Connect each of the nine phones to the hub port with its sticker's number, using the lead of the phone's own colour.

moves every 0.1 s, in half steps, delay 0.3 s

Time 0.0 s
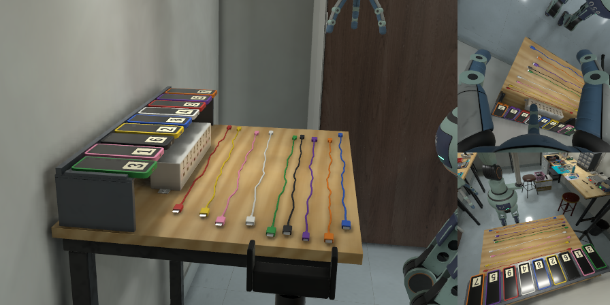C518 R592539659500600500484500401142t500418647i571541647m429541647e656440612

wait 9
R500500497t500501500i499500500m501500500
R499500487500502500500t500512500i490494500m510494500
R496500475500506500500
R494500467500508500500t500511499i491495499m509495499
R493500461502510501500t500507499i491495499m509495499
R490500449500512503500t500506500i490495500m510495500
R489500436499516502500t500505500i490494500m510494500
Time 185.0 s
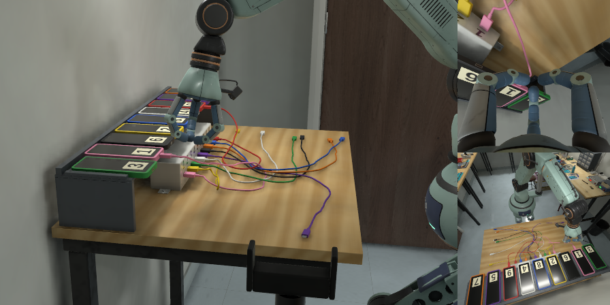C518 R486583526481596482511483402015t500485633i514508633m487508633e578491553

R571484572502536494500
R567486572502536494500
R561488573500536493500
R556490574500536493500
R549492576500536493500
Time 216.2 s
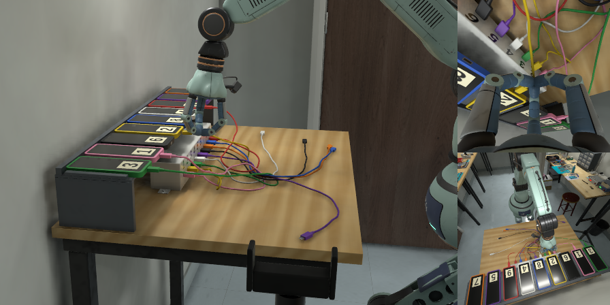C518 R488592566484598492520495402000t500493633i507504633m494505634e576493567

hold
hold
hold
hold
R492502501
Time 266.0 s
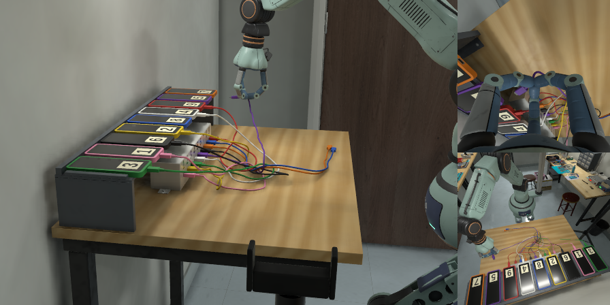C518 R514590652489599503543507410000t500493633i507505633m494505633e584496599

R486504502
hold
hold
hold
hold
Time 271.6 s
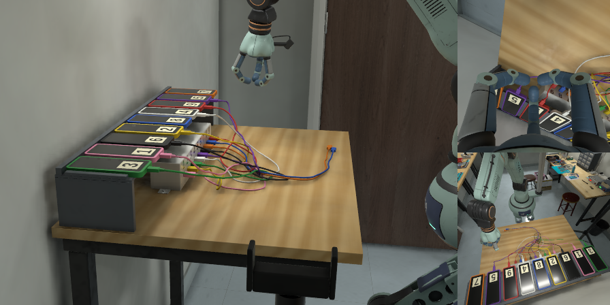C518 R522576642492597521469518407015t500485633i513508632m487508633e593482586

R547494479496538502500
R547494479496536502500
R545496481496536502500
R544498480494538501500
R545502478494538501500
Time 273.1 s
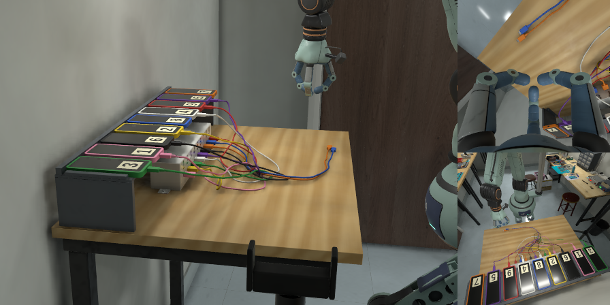C518 R560581625501599511402503483015t500485633i513508632m487508633e614469573

R538540485496534502500
R535542485496532502500
R527540490497522500500
R517538493497514500500
R508522496
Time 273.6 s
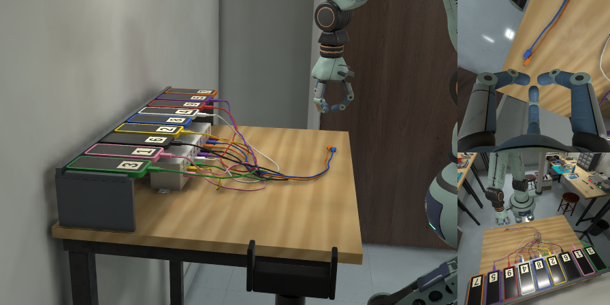C518 R571591621501600507401500517015t500485633i513508632m487508633e616469572

R503508500500502500500
hold
hold
R497512510t500494500i505503500m495503500
R497524522
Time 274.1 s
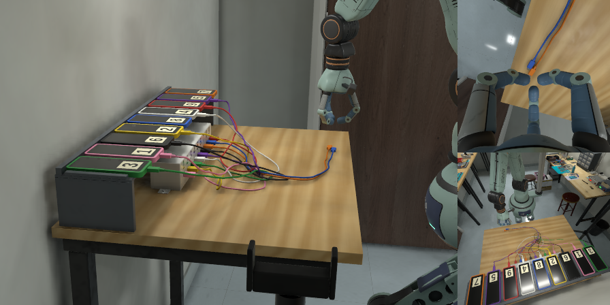C518 R574598619501600505403500526015t500485633i513508632m487508633e613470575

R496532527
R495536528500502500500
R495538528
R496540527
R498538520
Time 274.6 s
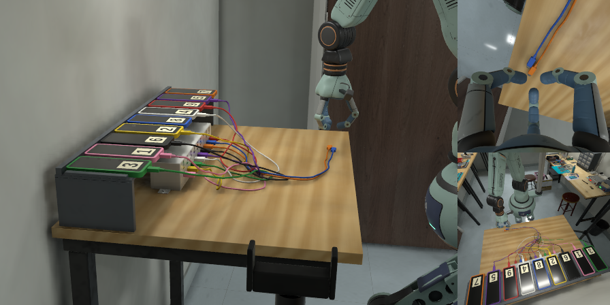C518 R574603624502600505403500526025t500479633i518510632m482510633e609472579

R498532513
R500528507
R500524503
R500522500
R500518500
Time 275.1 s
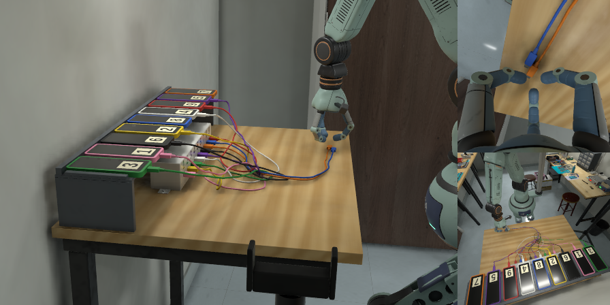C518 R573613629502600505404500527026t500479633i518510633m482510633e602478588

R500514500
R497508500
R489504502
R479500505
R469500510
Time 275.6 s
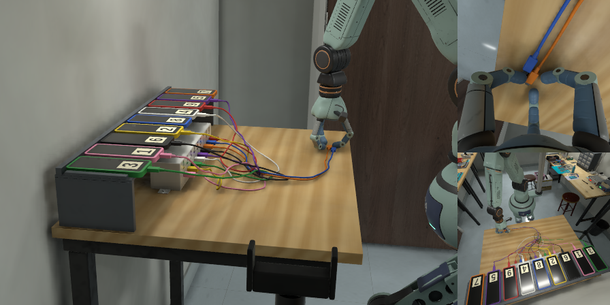C518 R573618630502600505404500527026t500479633i518510633m482510633e599481591

R463500511
R463500511
R466500510
R481492506
R496482502
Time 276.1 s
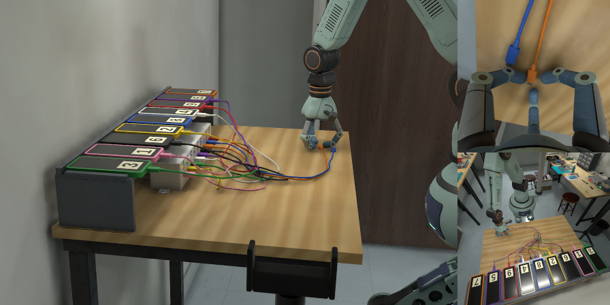C518 R565619632502600505404500527026t500479633i518510632m482510633e596483592

R504472498
R504470498
R503480500
hold
hold
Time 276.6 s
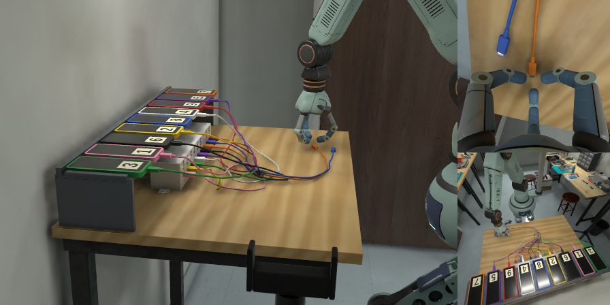C518 R562614633501600505404500527026t500479633i518510632m482510633e596482591

hold
R501488498t500506500i496498500m504498500
R503474495
R508468489i496498500m504498500
R515466482t500501499i497498498m503498498
R524464473t500506496i491495494m509494494
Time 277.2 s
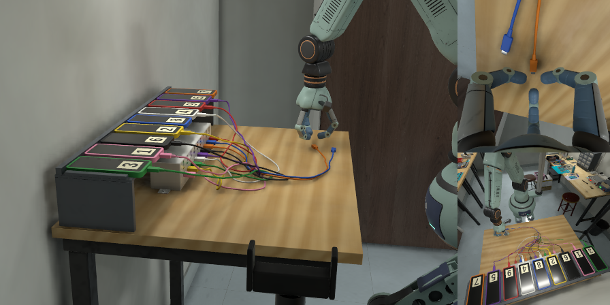C518 R563612632502600505404500527025t500480633i518510632m482510633e598480590

R530462465t500502499i497498498m504498498
R531466463t500505497i493496496m508496495
R529474466t500497503i504502504m496503504
R524484470
R519492477m494503504
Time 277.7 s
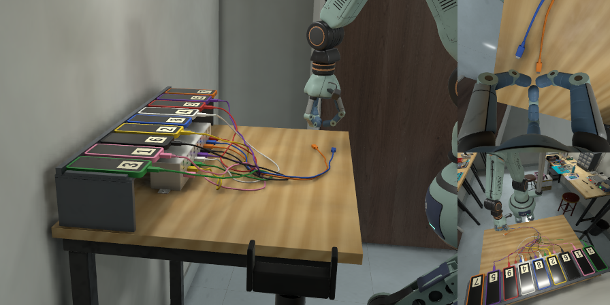C518 R568602626501600506404500527007t500488630i510505629m491505629e607474581

R512498486
hold
hold
hold
R499518494500498500500
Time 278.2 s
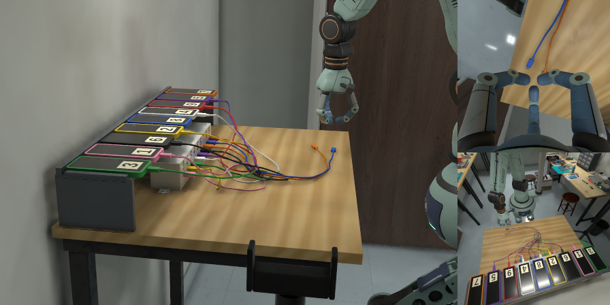C518 R574598619501600506404500527014t500485633i513507633m487508632e613470575

R498536489500496500500
R496548485500494500500
R496550485500494500500
R499548487500494500500
R499544492
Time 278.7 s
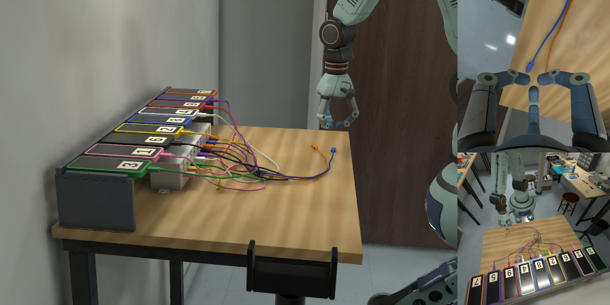C518 R574602618502600505403500525015t500485633i513507633m487508633e611471576

R498538496
R498530499
R501524498
R501520498
R500516500
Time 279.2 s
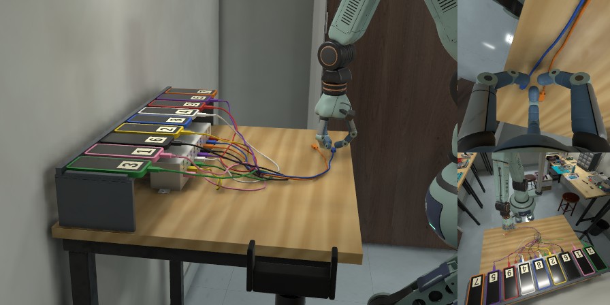C518 R573614615501600505402500521015t500485633i513507633m487508633e603476582

R500512500
hold
hold
Rt500504500i497499501m504498500
hold
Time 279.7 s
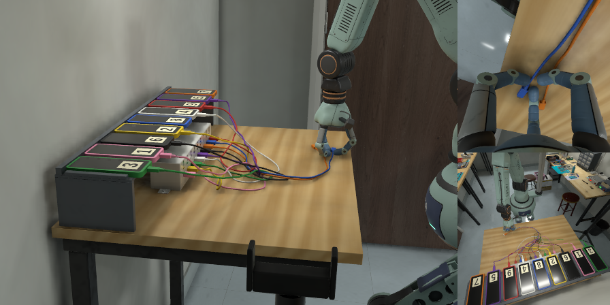C518 R573619615501600506402500521014t500485632i513507632m487508633e599478584

Rt500504500i497498501m504498500
Rt500504501i497498501m504498500
Rm504498501
Rt500504500i497498501m504497500
Rt500504500i496498501m504497500
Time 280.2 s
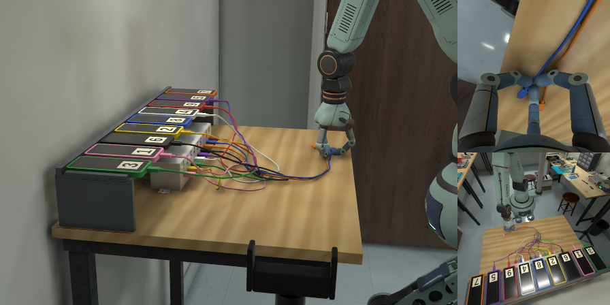C518 R573619615501600505402500521008t500489632i511506631m490506632e599478584

Rt500499500m504496500
Rt500499500i501500500m505496500
Rt500503498i496498498m504497497
Rt500510494i489494491m511493490
Rt500516489i482490484m517489482
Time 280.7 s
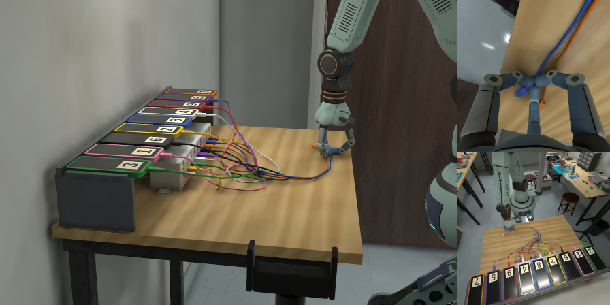C518 R573619615501600505402500521003t500491633i509505633m493505633e600478584

Rt500517487i480489481m519487479
hold
Rm519487480
hold
hold
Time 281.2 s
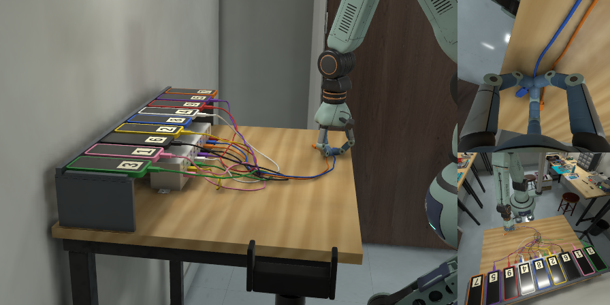C518 R573619615501600505402500522000t500492632i507504631m495505632e599478584

hold
R500500500
R500494500
R502486501
R502478501t500513491i485491487m515489485
R500472500t500511492i486492488m514490487
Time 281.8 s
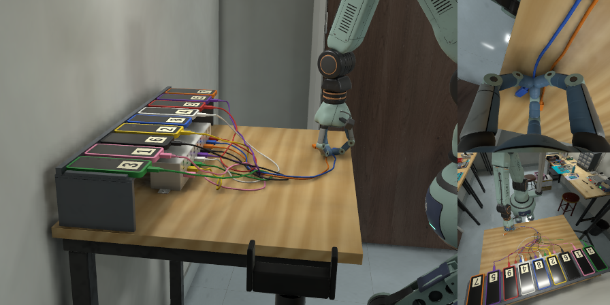C518 R573619615501600505402500521000t500492632i507504631m495505632e599478584

R500472500t500512492
R500482500t500512491m515489485
R500494500t500513491i485491487
Rt500513490i484491486m516489484
Rm516488484
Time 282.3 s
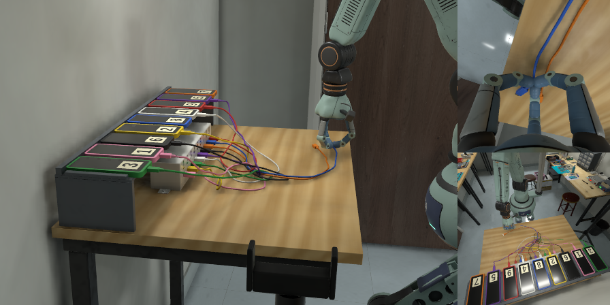C518 R573613615501600506402500522000t500492632i507504632m495505632e604475581

R498498499500498500500t500514490i484490485m517488483
R494488498500496500500i483490485
R489474495500494500500t500514489i483490484m517488482
R483466490500484500500t500515489m518487482
R478464487502474501500t500515488i482489483m518487481
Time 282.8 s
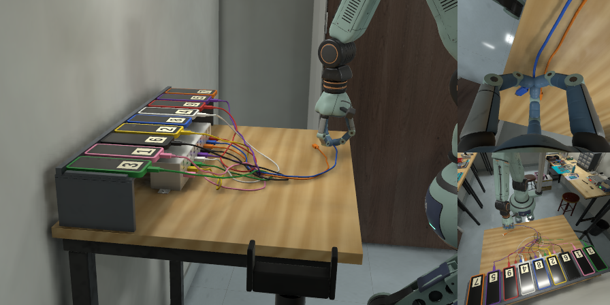C518 R573612615501600505402500521000t500492632i507504632m495505633e604475581

R474464484502468501500m519487481
R471462482500464500500t500516488i481489482m519487480
R468466480500462500500t500516487
R467470481502462501500i481488481m520486479
R468474480503464500500
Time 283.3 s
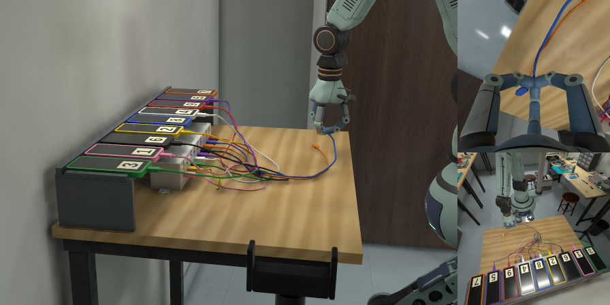C518 R567602612499600507400500499000t500493632i507505632m495505633e609471575

R468474480500464500500
R468476480500462500500
R467478481502462501500
R467480481502464501500
R468480480500464500500
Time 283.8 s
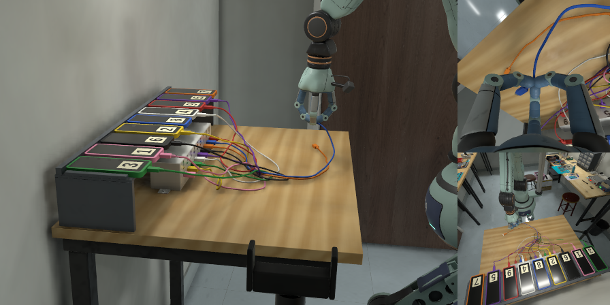C518 R558594606497600507407500464000t500493632i507505632m495505633e612470571

R468482480500464500500
R468484483500464500500
R467484481502462501500
R465484483502464501500
R465488483500464500500
